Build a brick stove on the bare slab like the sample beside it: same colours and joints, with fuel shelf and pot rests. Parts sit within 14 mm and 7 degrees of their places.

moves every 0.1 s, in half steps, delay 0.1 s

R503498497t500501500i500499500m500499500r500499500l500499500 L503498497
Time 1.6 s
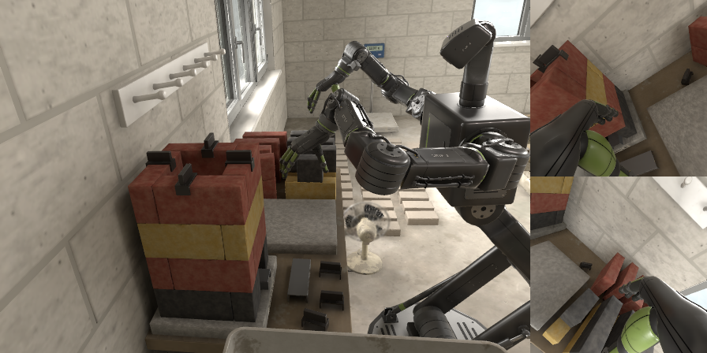C526 R548607611501600500400501502096t515488623i521606624m504606625r487607622l472604602e622602646 L518620509500600500600500499096t515512623i521394624m504394625r487393622l472396602e552585433

Rt500512501i500488501m500488500r500488500l500491505 L507492487
Rt500511501i500487501l500492504 L513484471500502500500
Rt500514501i500487501m500488500r500489500 L522480447500510500500
Rt500502500i500499500m500499500r500494500l501494502 L531480425500522500500
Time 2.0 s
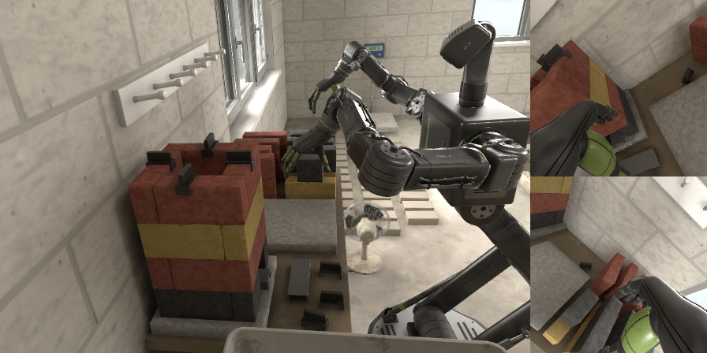C526 R548607611501600500400501502081t515498624i521594625m504596625r487596622l472596607e622603646 L520618505500600499600500497096t515512623i521394624m504394625r487393622l472396602e553585431

Rt500510501i500496500m500498500r500494500l500496502 L535482415501530501500
Rt500504500m500495500l500497501 L535484418501536501500
R501496499m500495500r500497500 L534488422500538500500
Ri500498500m500495500 L533488424499536499500
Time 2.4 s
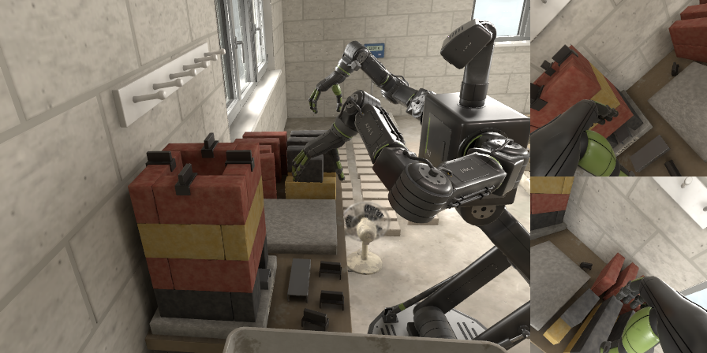C526 R548607610501600500400501502068t515506625i521589626m504591625r488589622l473590609e622603646 L527615488499600500596501474096t515512623i521394624m504394625r487393622l472396602e563588411

Rt500508500i500495500m500498500r500499500 L533488421500536500500e579514421
R501498499t501518499i500490500m500496500 L534488420500538500500
Rt500504500i500498500m500498500 L534488420500536500500
Rt500493500i500504500m500500499 L533490421500536500500
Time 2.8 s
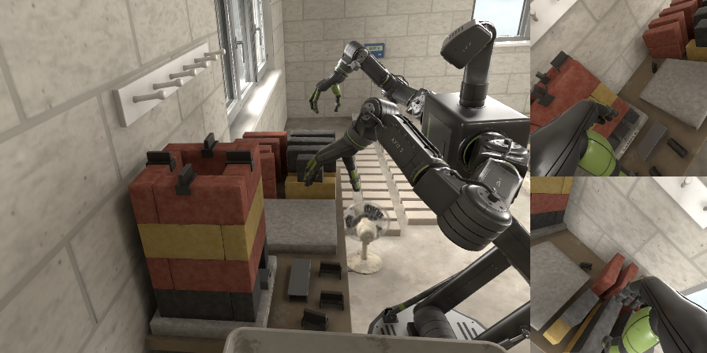C526 R548607611501600500400501502052t516517624i521582626m504587625r488588622l473590609e622602646 L535612471499600500585500448096t515512623i521394624m504394625r487393622l472396602e579592393

Ri500506500m500501500 L531488420500538500500
L531488420500538500500
L531490420499536499500
L532490418499532499500
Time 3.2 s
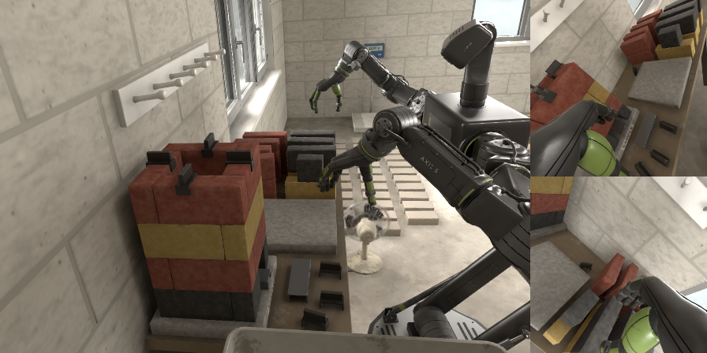C526 R548607610501600500400501502065t515507625i521587626m504587625r488588622l473590609e622602646 L542610454499600501567501426096t515512623i521394624m504394625r487393622l472396602e597595383

L530490427500524500500
L525492444500514500500
L514496467
L505498488
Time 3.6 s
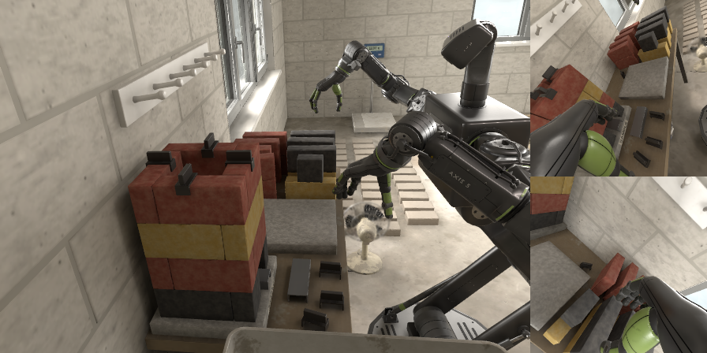C526 R548606610501600500400501502065t515507625i521587626m504587625r488588622l473590609e622602646 L548609440500600501555501417096t515512623i521394624m504394625r487393622l472396602e611596379

hold
hold
hold
R501494499e500496500 L500494500
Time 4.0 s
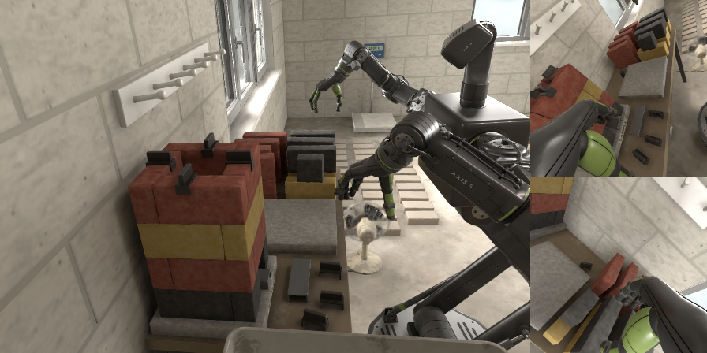C526 R548607610501600500400501502065t515507625i521587626m504587625r488588622l473590609e622602646 L548608439500600501555501417096t515512623i521394624m504394625r487393622l472396602e612596379

R501482499e500484500 L500482500e500480500
R500466500e500468500 L500466500e501464499
R500452500e501452501 L500454500e500454500
R500444500e513430501 L501446499e497452500
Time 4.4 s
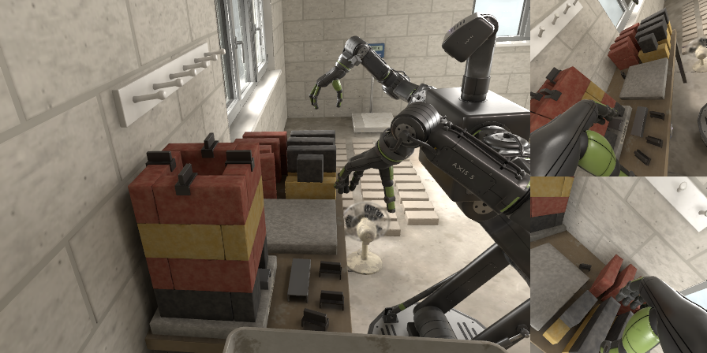C526 R548603610501600500400501502065t515507625i521587626m504587625r488588622l473590609e623598646 L548604439500600501555500417096t515512623i521394624m504394625r487393622l472396602e611592379

R500442500e524414501 L501442499e494452500
R500450500e516430501 L501450499e496454502
R501458499e497462500 L500458500e500458500
R500458500e494466500 L500458500e500458500
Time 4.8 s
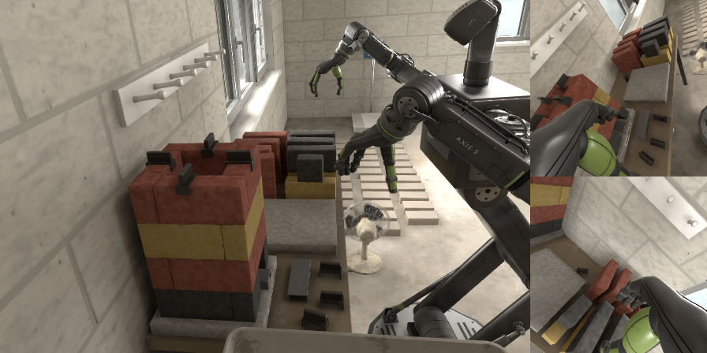C526 R548590611501600500400501503065t515507625i521587626m504587625r488588622l473590609e626582646 L548592439500600501556500417096t515512623i521394624m504394625r487393622l472396602e611582379

R499460499e487478499 L500462500e503458500
R500472500e474504498 L501474501e507462498
hold
L501496499
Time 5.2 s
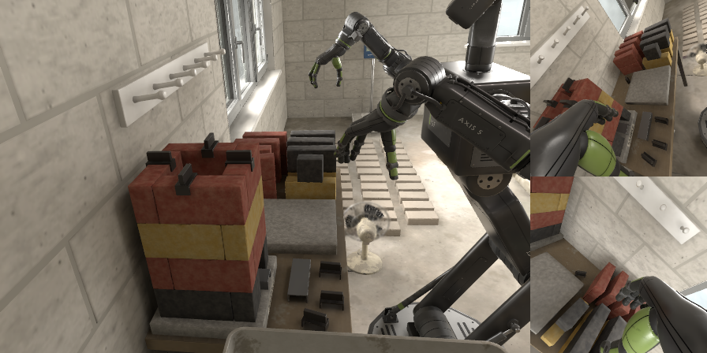C526 R548583610501600500400501502065t515507625i521587626m504587625r488588622l473590609e623578646 L548585439500600501555500417096t515512623i521394624m504394625r487393622l472396602e611573379

hold
hold
hold
R497516497500494500500
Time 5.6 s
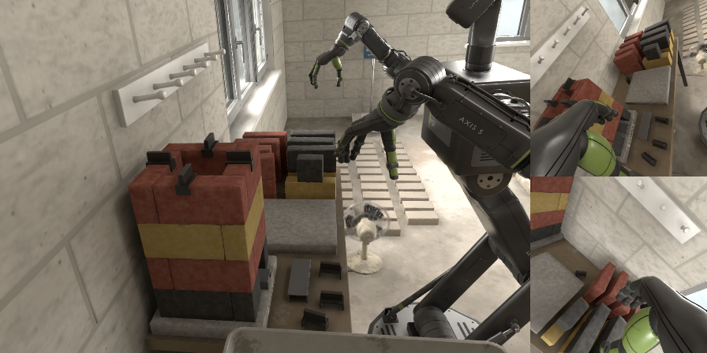C526 R548583610501600500400501502065t515507625i521587626m504587625r488588622l473590609e622579646 L548585439500600501555500417096t515512623i521394624m504394625r487393622l472396602e612573379

R490534496500488500500
R486542495500478500500
R488540495501468501500
R491538495501464501500
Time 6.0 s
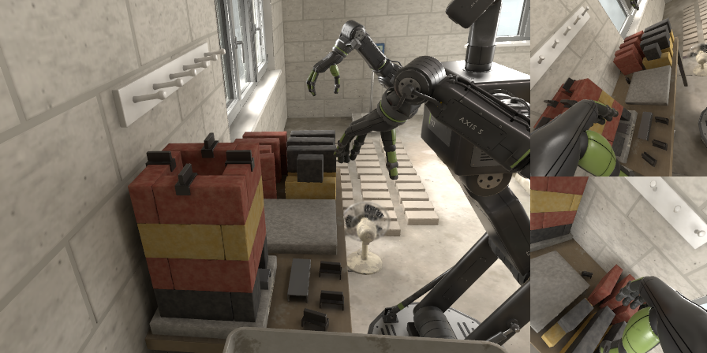C526 R546591609501600500401501489065t515507625i521587626m504587625r488588622l473590609e618589644 L548585439500600501555500417096t515512623i521394624m504394625r487393622l472396602e612573379

R491538495500462500500 L503498500
R488538495500462500500
R488536495499462501500
R490536493499462501500
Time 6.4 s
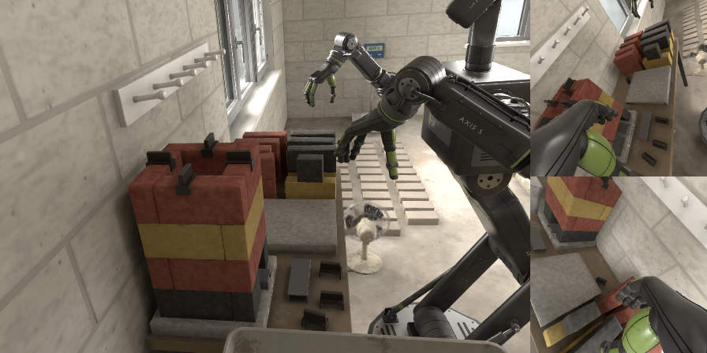C526 R543600608501600501408501461065t515507625i521587626m504587625r488588622l473590609e616599642 L548585439500600501556500417096t515512623i521394624m504394625r487393622l472396602e612573379

R490538493500462500500
R488538495500462500500
R490536496501464501500
R491538495500464503500
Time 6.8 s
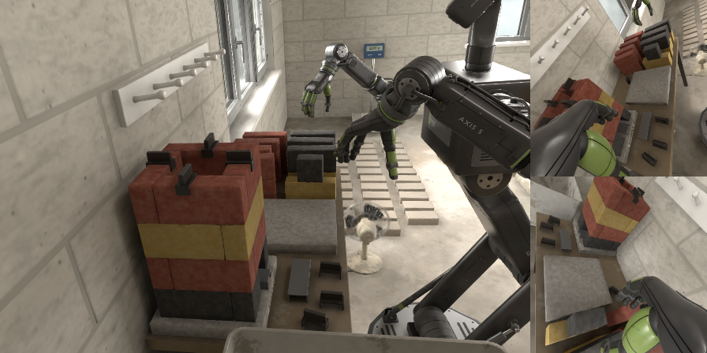C526 R540608607501600500423500436065t515507625i521587626m504587625r488588622l473590609e614605639 L548585439500600501555500417096t515512623i521394624m504394625r487393622l472396602e612573379

R490538493499462501500
R488538495500462500500
R488536495500462500500
R491538495500462500500
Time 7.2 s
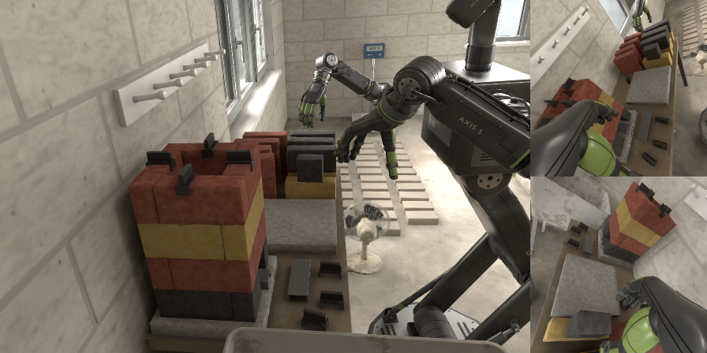C526 R537617606500600500444500417065t515507625i521587626m504587625r488588622l473590609e611608637 L548585439500600501555500417096t515512623i521394624m504394625r487393622l472396602e612573379

R491538495501462501500
R490538493501462501500
R490538493499464501500e477500492
R487550493499466501500e480502492
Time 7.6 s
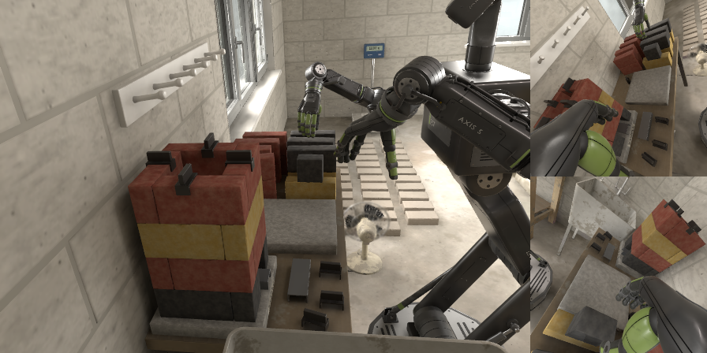C526 R535626604500600500470500404065t515507625i521587626m504587625r488588622l473590609e605611634 L548585439500600501555500417096t515512623i521394624m504394625r487393622l472396602e612573379

R486560495500472500500
R488558495500484500500
R494546497
R499524499
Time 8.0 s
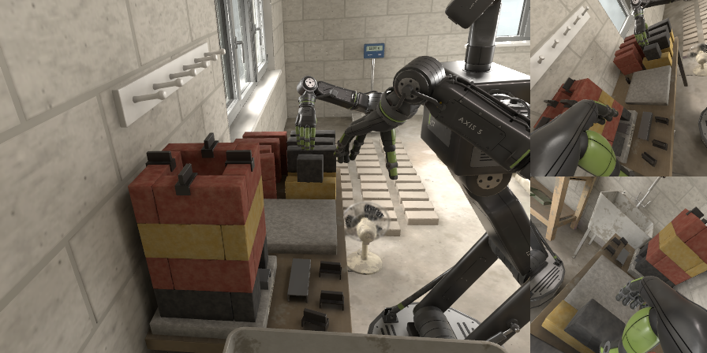C526 R532638603500600499487499401065t515507625i521587626m504587625r488588622l473590609e601613632 L548585439500600501555500417096t515512623i521394624m504394625r487393622l472396602e612573379

hold
hold
hold
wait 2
R503496500
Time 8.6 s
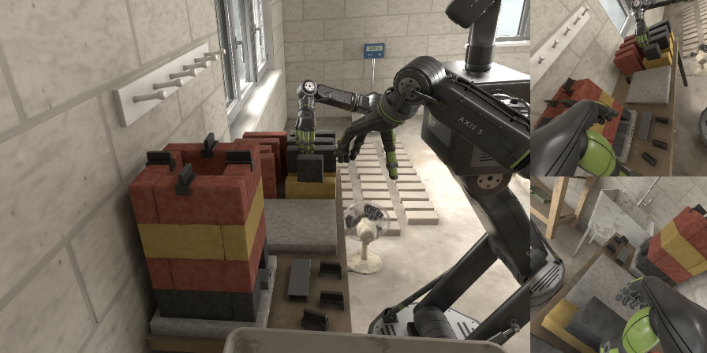C526 R532641603500600499487499401065t515507625i521587626m504587625r488588622l473590609e602614631 L548585439500600501555500417096t515512623i521394624m504394625r487393622l472396602e612573379

hold
R503496500
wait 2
R503498500
R503506500500498500500
R501520499
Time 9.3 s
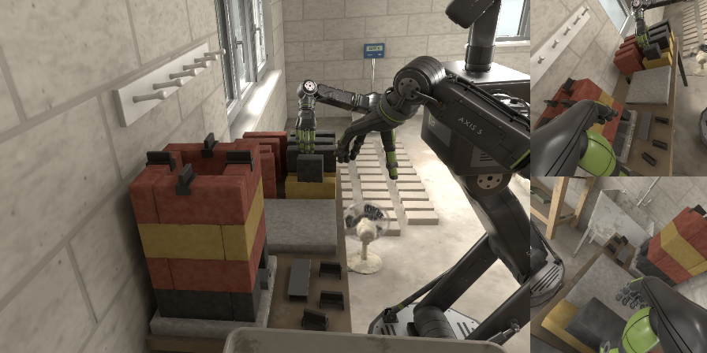C526 R532640603500600499487499401065t515507625i521587626m504587625r488588622l473590609e602614631 L548585439500600501555500417096t515512623i521394624m504394625r487393622l472396602e612573379

R500534497501498501500
R500546497
R500548497
R501538499
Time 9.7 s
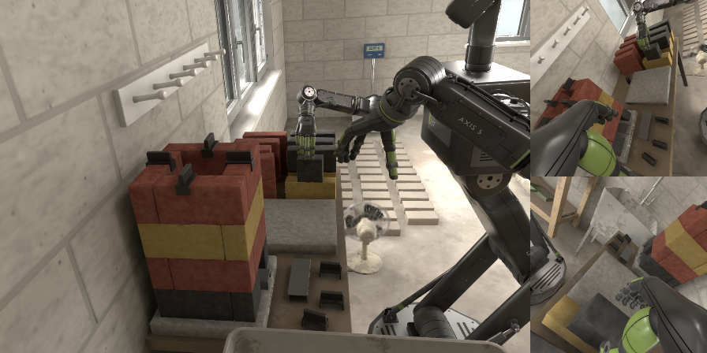C526 R532648603500600500488500401065t515507625i521587626m504587625r488588622l473590609e603617630 L548585439500600501555500417096t515512623i521394624m504394625r487393622l472396602e612573379

R503522500
R501508501
hold
hold
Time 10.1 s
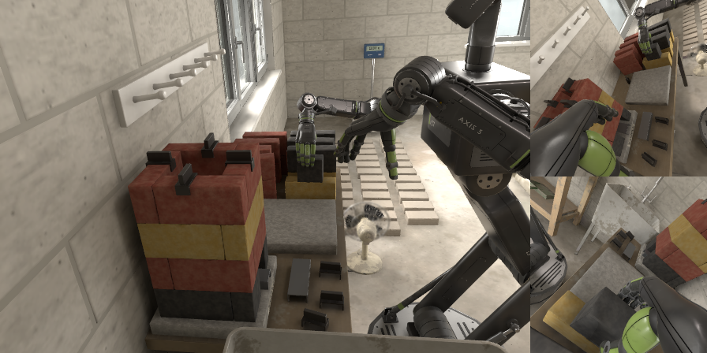C526 R531654603500600500488500401065t515507625i521587626m504587625r488588622l473590609e604618629 L548585439500600501555500417096t515512623i521394624m504394625r487393622l472396602e612573379

hold
Rt500504500i500496500m500495500r500495500l500495500
hold
Rt500504500i500496500m500495500r500495500l500495500
Rt500504500i500496500m500495500r500495500l500495500
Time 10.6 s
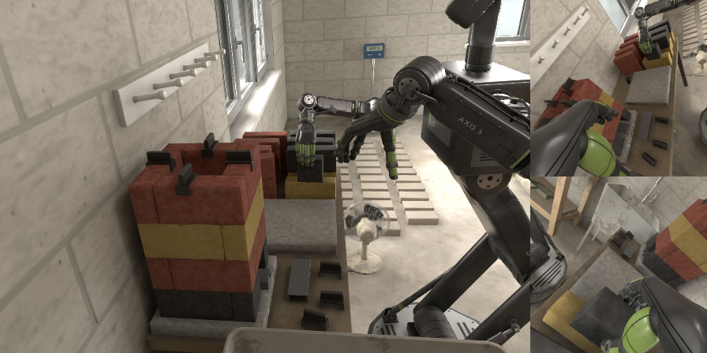C526 R531654603500600500488500401059t515510625i521584626m504583625r488584622l473585609e603618629 L548585439500600501555500417096t515512623i521394624m504394625r487393622l472396602e612573379

Ri500495500m500495500r500495500l500495500
Rt500504500i500501500m500500499r500495500l500495500
Rt500504500i500501500m500501500r500495500l500495500
Rt500504500r500500499l500495500
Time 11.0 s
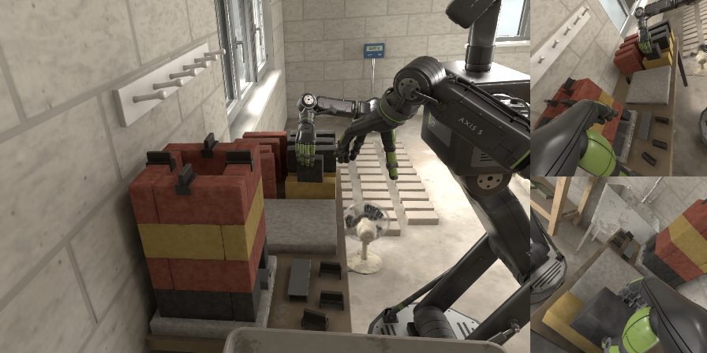C526 R531654602500600500488500401054t515513625i521583626m504582625r488579622l473579609e603618629 L548585439500600501556500417096t515512623i521394624m504394625r487393622l472396602e612573379

Rt499500500m500499500l500501500
Rt500510498i500493499m500496499r500498500
Rt501522496i500487499m500493499r500497500
Rt502529493i500483498m500491498r500496500
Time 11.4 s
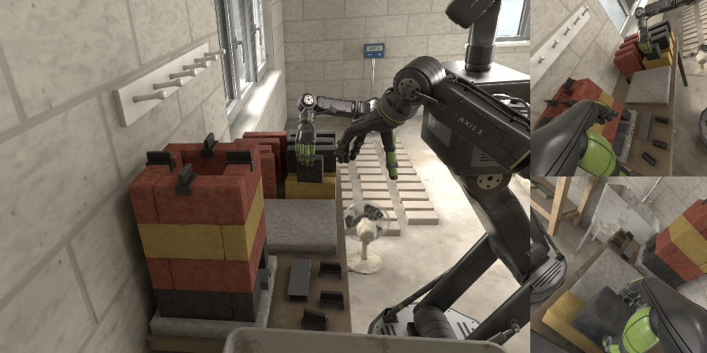C526 R531654602500600500489500401051t515516624i521583625m504582625r487580621l473579609e603618629 L548585439500600501555500417096t515512623i521394624m504394625r487393622l472396602e612573379

R503490503m500491498r500495499l500499500
R503472503t502528493i500481498m500488498l500498500
R503454500
R501440499t501529492m500490498l500498500
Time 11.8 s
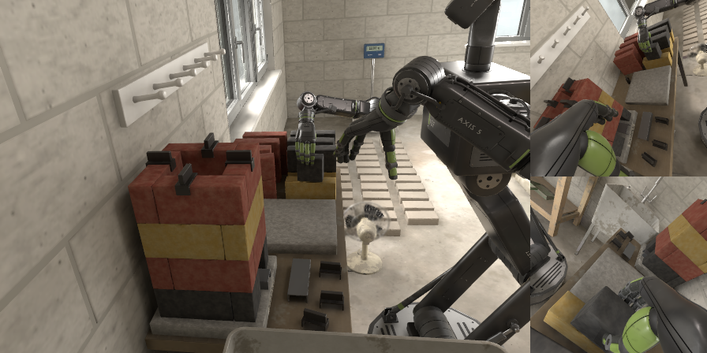C526 R531651603500600500488500401049t516517625i521582625m504581625r487579621l473578609e603618629 L547585439500600501555500417096t515512623i521394624m504394625r487393622l472396602e612573379

R503444497t501530492l500498500
R504466498
R501484499
hold
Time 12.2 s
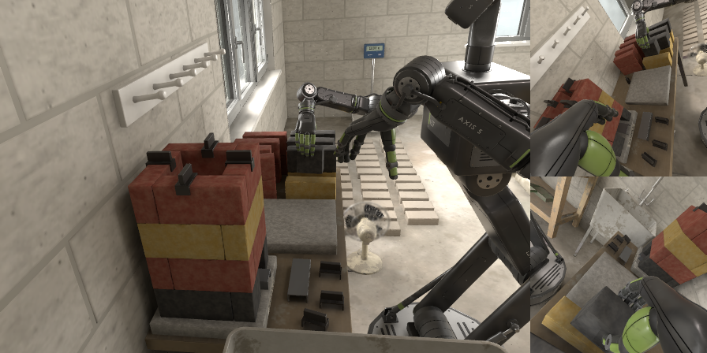C526 R532644603500600500488500401049t516517625i521582626m504580625r487579621l472577609e602615631 L548585439500600501555500417096t515512623i521394624m504394625r487393622l472396602e612573379

hold
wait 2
R503492497
hold
R504492498
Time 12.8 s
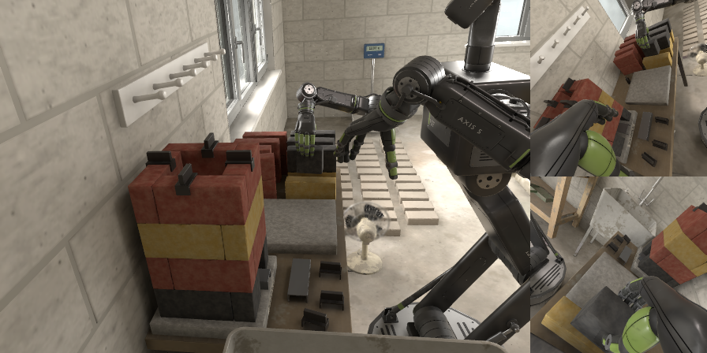C526 R531644603500600500488500401049t516517625i521582626m504580625r487579621l472577609e602615630 L548585439500600501555500417096t515512623i521394624m504394625r487393622l472396602e612573379

R504492498
Rt500530492m501491498r501496500
R501490496
R502490486
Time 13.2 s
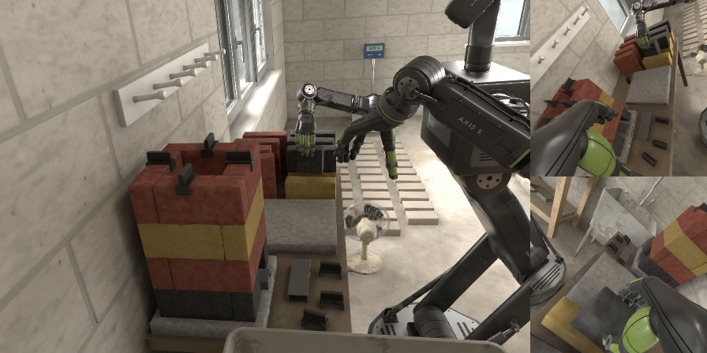C526 R532644602500600500488500401049t516517625i521582626m504580625r487579621l472577609e602615631 L548585439500600501555500417096t515512623i521394624m504394625r487393622l472396602e612573379

R503488470500502500500
R505494453500510500500
R505500442500520500500
R504504440497528500500
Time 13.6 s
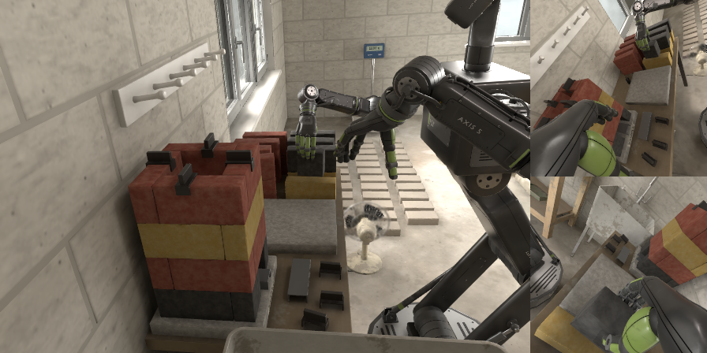C526 R532644595500600500483500401049t516517625i521582626m504580625r488579622l473577609e602617630 L548585439500600501555500417096t515512623i521394624m504394625r487393622l472396602e612573379

R502504445499534501500
R505504447500538500500
R505504447499538501500
R502506448499538501500
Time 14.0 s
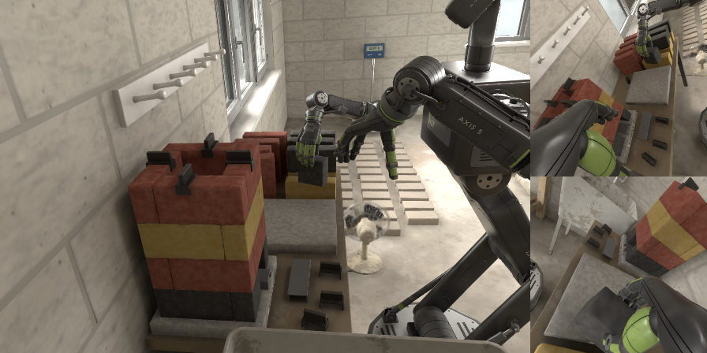C526 R532647583500600500458500409049t516517625i521582626m504580625r488579622l473577609e606621628 L548585439500600501555500417096t515512623i521394624m504394625r487393622l472396602e612573379

R502506448499538499500
R504504446499538499500
R505506447499538501500
R505508447499538501500
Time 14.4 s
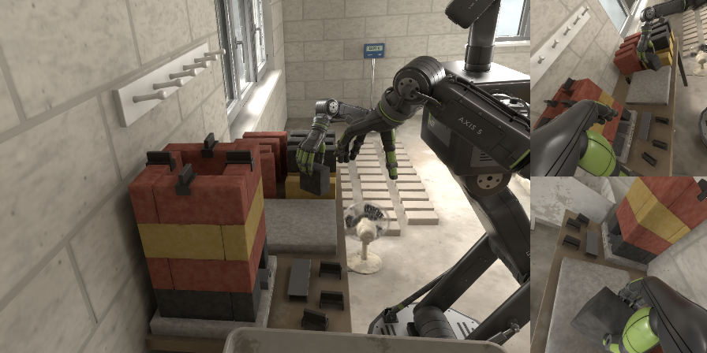C526 R532650571500600500434500425049t516517625i521582626m504580625r488579622l473577609e608626625 L548585439500600501555500417096t515512623i521394624m504394625r487393622l472396602e612573379

R504506449500538500500e496540458
R502506448500538500500e491542451
R502506448500538500500
R502508448500540500500
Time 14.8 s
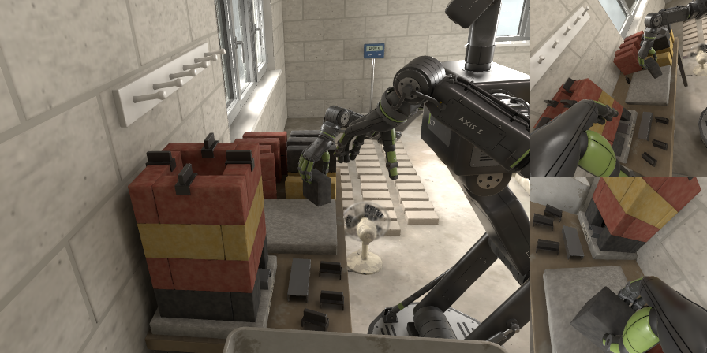C526 R533653561500600500417500444049t516517625i521582626m504580625r488579622l473577609e608634616 L548585439500600501555500417096t515512623i521394624m504394625r487393622l472396602e612573379

R504508449499538501500t499530491l501499500
R504508449499538501500
R504508449500538500500
R504508449500538500500
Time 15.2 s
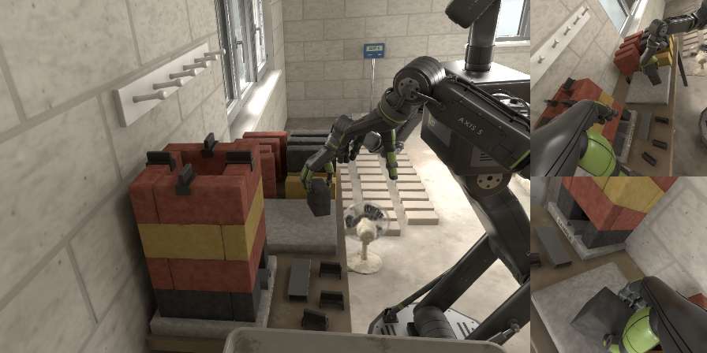C526 R533657548499600500403499474049t515516624i521581626m504580625r488579622l473577609e606643603 L548585439500600501555500417096t515512623i521394624m504394625r487393622l472396602e612573379

R502510448500536500500
R504514443500528500500
R504518443500518500500
R503518456500508500500
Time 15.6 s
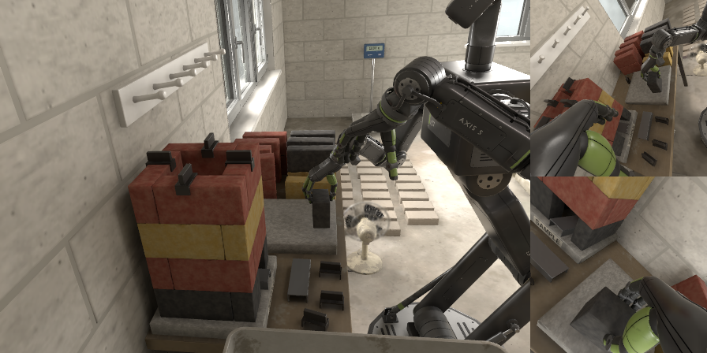C526 R533661535499600500400499498049t515516624i521581626m504580625r488579622l473577609e604648588 L548585439500600501555500417096t515512623i521394624m504394625r487393622l472396602e612573379

R502516474
R503506491
hold
hold
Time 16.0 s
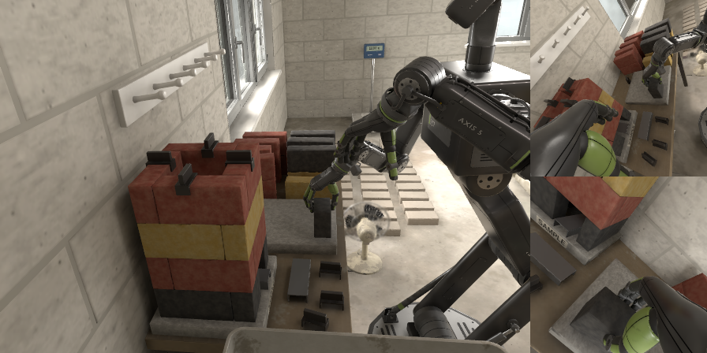C526 R533665530499600500400499500049t515516624i521581626m504580625r488579622l473577609e605650582 L548585439500600501556500417096t515512623i521394624m504394625r487393622l472396602e612573379

Rt501530492i499484497
hold
hold
R502492504
hold
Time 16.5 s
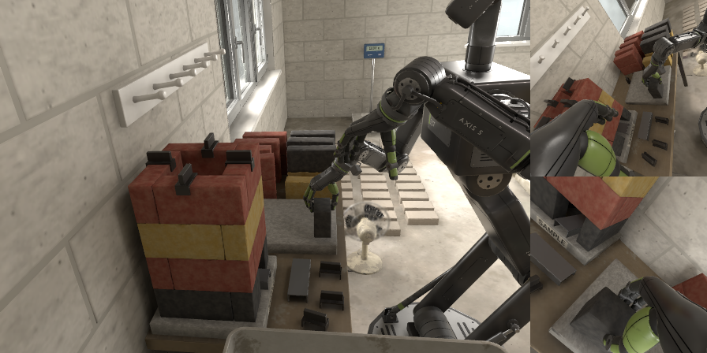C526 R533665530499600500400499500049t515516624i521581625m504580625r488579622l473577609e605650582 L548585439500600501555500417096t515512623i521394624m504394625r487393622l472396602e612573379

hold
hold
R503494503501502501500
R503496500500502503500
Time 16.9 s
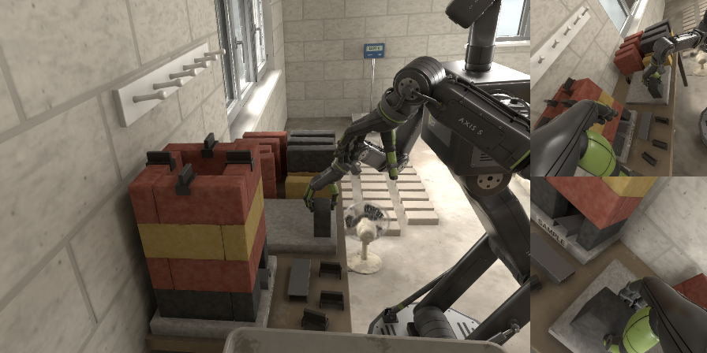C526 R533665530499600500400499499049t515516624i521581625m504580625r488579622l473577609e605650582 L548585439500600501555500417096t515512623i521394624m504394625r487393622l472396602e612573379

R503498500500502503500
R503500500500502503500
R506500500500502503500
R506500500499502504500
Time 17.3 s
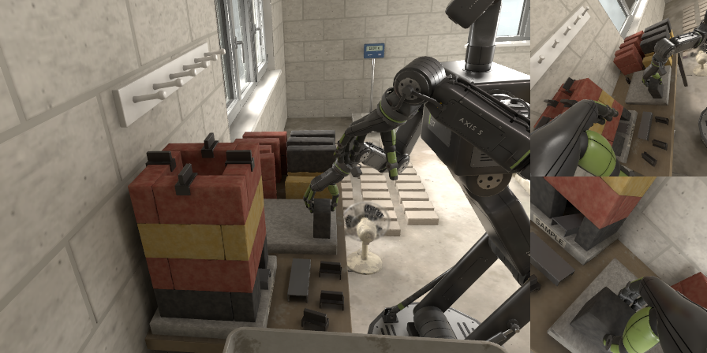C526 R533666530498600501400498501049t515516624i521581625m504580625r488579622l473577609e606650582 L548585439500600501555500417096t515512623i521394624m504394625r487393622l472396602e612573379

R501500501
R501502501500502503500
R503504503
R501492501
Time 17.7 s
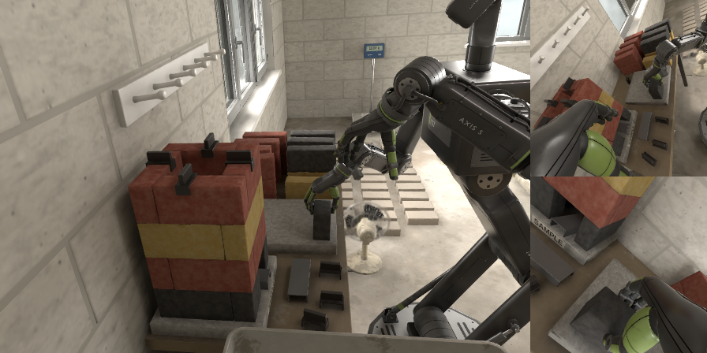C526 R534667530495600500400495502049t516517624i521582625m504580625r488579622l473577609e607651582 L548585439500600501555500417096t515512623i521394624m504394625r487393622l472396602e612573379

R503492503
hold
hold
hold
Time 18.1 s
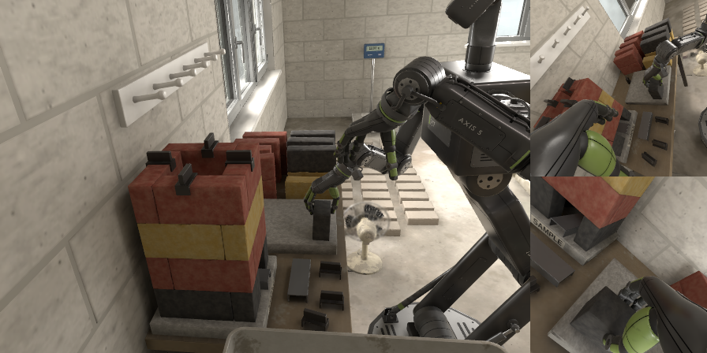C526 R533667529495600501400495503049t516517624i521582625m504580625r488579622l473577609e607651582 L548585439500600501555500417096t515512623i521394624m504394625r487393622l472396602e612573379

hold
Rt501528493i500484498l499499500
R503498503t500514498i500492499m500496499r500498500
Rt500499500i500501500m500501500r500501500l500501500
Rt500498500i500502500m500502500r500503500l501503500
Rt499496500i500504500m500504500r500505500l500505500
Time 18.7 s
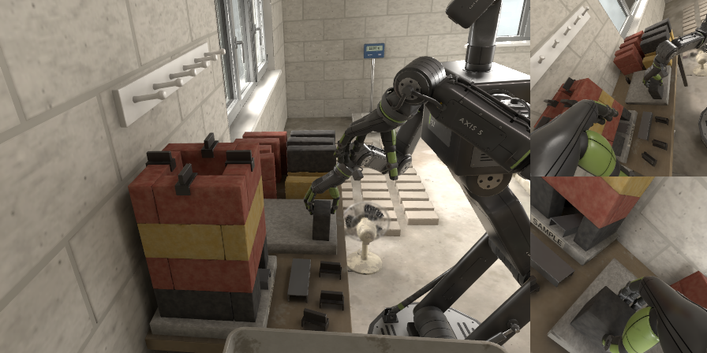C526 R534667529495600501400495503052t516515624i521583625m504582625r488579622l473578609e607651582 L548585439500600501555500417096t515512623i521394624m504394625r487393622l472396602e612573379

Rt499488500i500508500m500509500r500508500l500512500
Rt499490500i500508500m500509500r500507500
Rt499494500i500506500r500505500
Ri500499500m500498500r500501500
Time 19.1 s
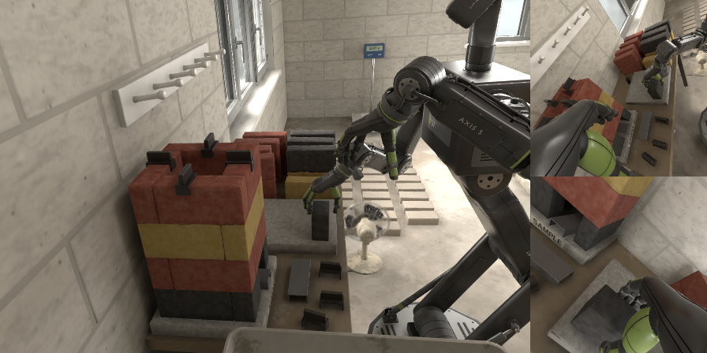C526 R534667530495600501400495503071t515505624i521592625m504591626r488588622l473590609e607651582 L548585439500600501555500417096t515512623i521394624m504394625r487393622l472396602e612573379

R501492501t500501500i500495500
R501480501i500494500
R503466503l499500500
R501456501
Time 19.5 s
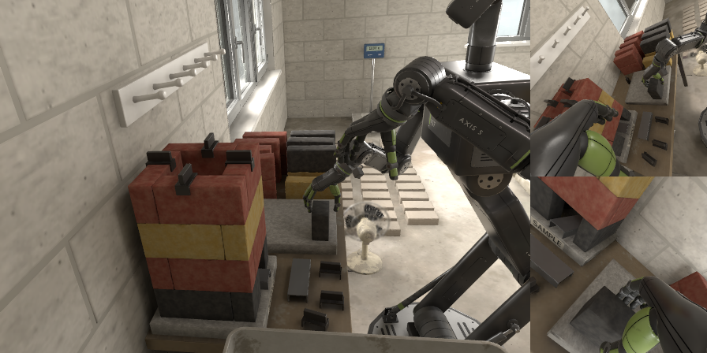C526 R534665530495600501400495503068t515506624i521589625m504588626r488588622l473590609e607651582 L548585439500600501555500417096t515512623i521394624m504394625r487393622l472396602e612573379

R501456501e473492494
R501466501e470490502
R503478503e479492505
hold
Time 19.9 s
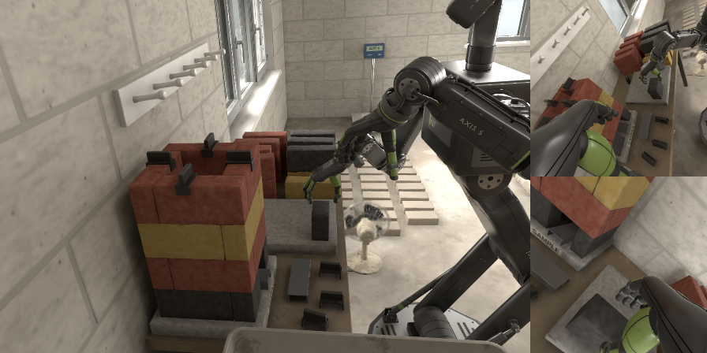C526 R534657530495600501400495503067t515506624i521587625m504588626r488588622l473588609e602649581 L548585439500600501555500417096t515512623i521394624m504394625r487393622l472396602e612573379

hold
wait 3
R501498501t500498501i500503501m500501500r500498500
Rt500492500i501507501m500506500r500482495l501492501
R501498501t500486499i502514500m501513500r501458475l505465495
